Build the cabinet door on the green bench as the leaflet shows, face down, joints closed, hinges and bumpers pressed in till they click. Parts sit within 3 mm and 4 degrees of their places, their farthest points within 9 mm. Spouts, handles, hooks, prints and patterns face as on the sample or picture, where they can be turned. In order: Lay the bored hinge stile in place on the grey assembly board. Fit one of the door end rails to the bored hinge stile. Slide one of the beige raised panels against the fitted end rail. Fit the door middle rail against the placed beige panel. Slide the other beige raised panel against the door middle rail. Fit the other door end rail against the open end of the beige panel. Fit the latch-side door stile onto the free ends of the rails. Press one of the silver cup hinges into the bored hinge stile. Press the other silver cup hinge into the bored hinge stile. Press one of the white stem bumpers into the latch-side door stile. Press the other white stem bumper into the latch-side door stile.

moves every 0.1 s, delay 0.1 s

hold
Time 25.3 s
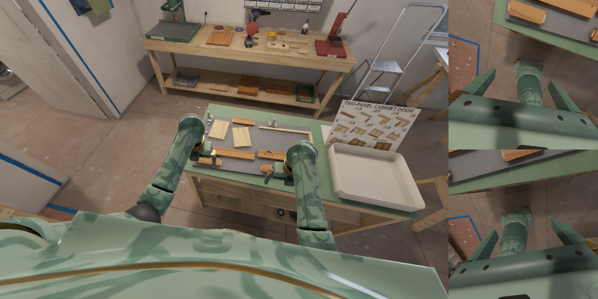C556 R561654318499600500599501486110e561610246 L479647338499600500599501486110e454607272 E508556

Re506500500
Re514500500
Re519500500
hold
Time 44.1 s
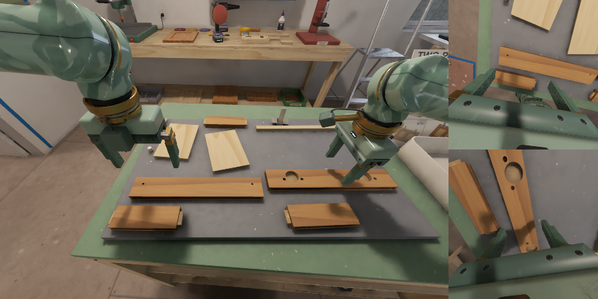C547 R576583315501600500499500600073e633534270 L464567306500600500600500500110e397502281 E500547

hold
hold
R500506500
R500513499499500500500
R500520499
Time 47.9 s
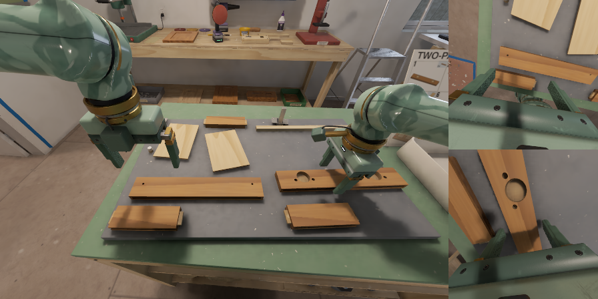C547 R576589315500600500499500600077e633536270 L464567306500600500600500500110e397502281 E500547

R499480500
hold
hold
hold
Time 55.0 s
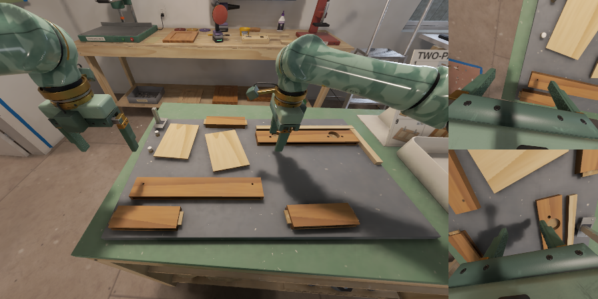C547 R537582336501600500500500600066e599531300 L435570321500600500600500500110e383514271 E500547

R445500461
R445500461
R445500461
R445500460
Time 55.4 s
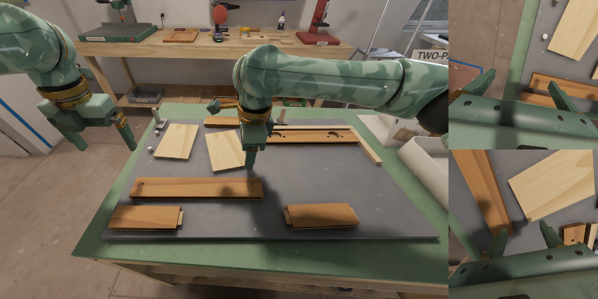C547 R514582320501600500500500600066e585527305 L435570321500600500600500500110e383513271 E500547

R445499460
R446499461
R446499462500501501500
R446500462e447497498
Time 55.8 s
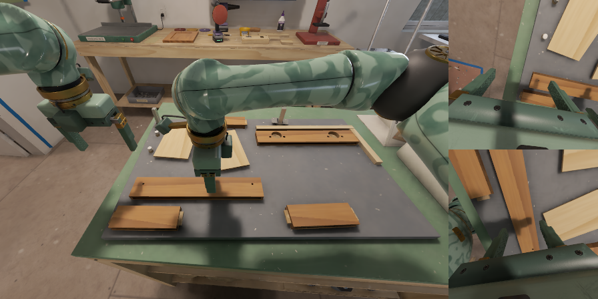C547 R492582304501600500500500600066e564522306 L435570321500600500600500500110e383513271 E500547

R448500463
R453499466
R465499474
R477499483
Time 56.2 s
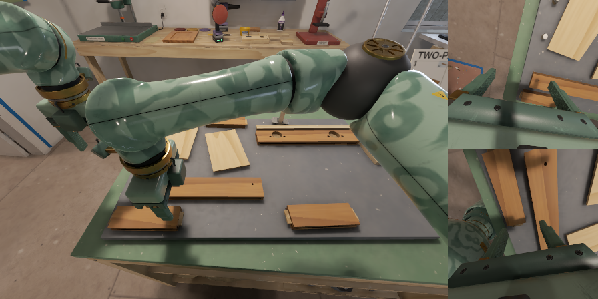C547 R474582290501600500501500600066e544520303 L435570321500600500600500500110e383513271 E500547

R489500493
R496501498
hold
hold
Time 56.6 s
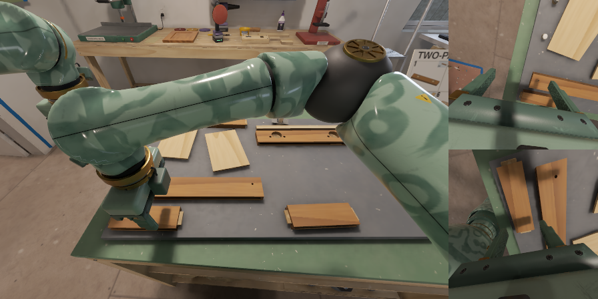C547 R470582288500600500501500600066e541521302 L435570321500600500600500500110e383513271 E500547

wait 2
R501506499
R502513499
R503519499
R502522499499501500500
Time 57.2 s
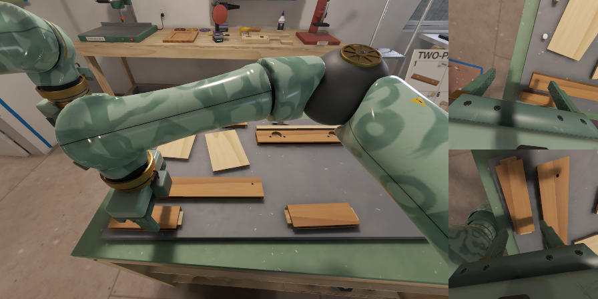C547 R471586288500600500501500600066e542524303 L435570321500600500600500500110e383513271 E500547

R502520499
R501516499500500500500
R500513499
R500511499
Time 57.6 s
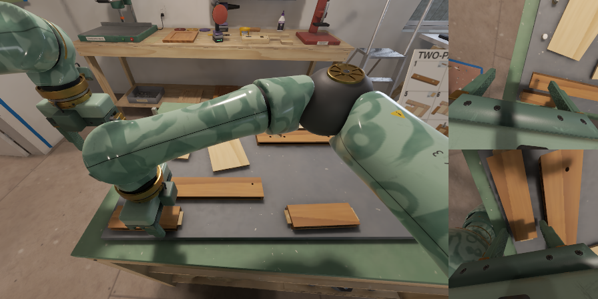C547 R472594288500600499501501600066e541529303 L435570321500600500600500500110e383513270 E500547

R500507499
hold
R500500500
R500499500500500500460
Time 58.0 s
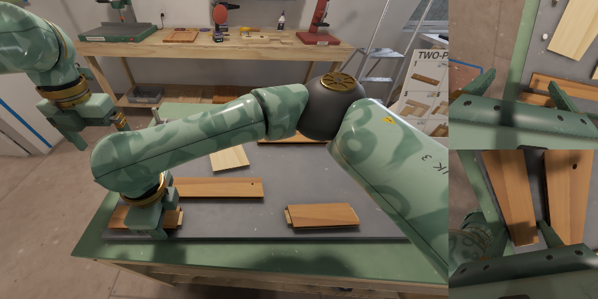C547 R471596288500600499501501600066e541530303 L435570321500600500600500500110e383513270 E500547

R500499500500500500460
R500499500500500500460
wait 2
R501500499500500500460
R501500499500500500490
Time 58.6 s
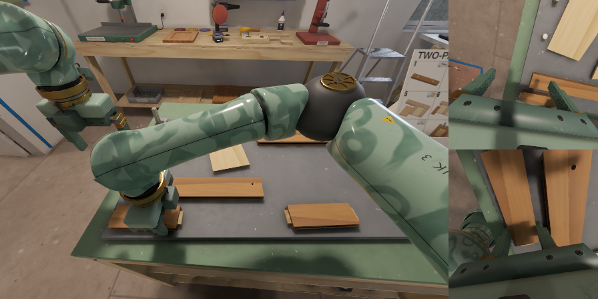C547 R471596288500600499501501600049e541530303 L435570321500600500600500500110e383513271 E500547

R500500499500500500490
R500500500500500500490
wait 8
R500491499
R500481499
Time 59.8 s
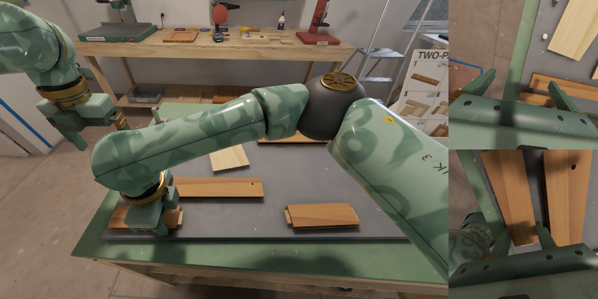C547 R471595288501600499501501600049e541529303 L435570321500600500600500500110e383513270 E500547

R500475499
R501476499
R501485500
R500494500
